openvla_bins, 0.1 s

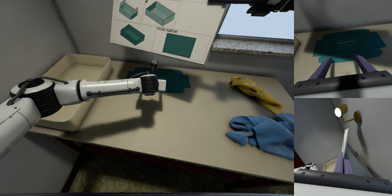R 209 -321 377, -92 -25 30, 37 -28 89, 3. L 25 -73 651, 7 -11 99, 99 8 -7, 90. Base. Head 0 50. Camera 519, 0 -64 -77

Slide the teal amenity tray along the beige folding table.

128 128 128 128 128 128 0 134 118 142 130 128 128 179 128 128 128 128 128
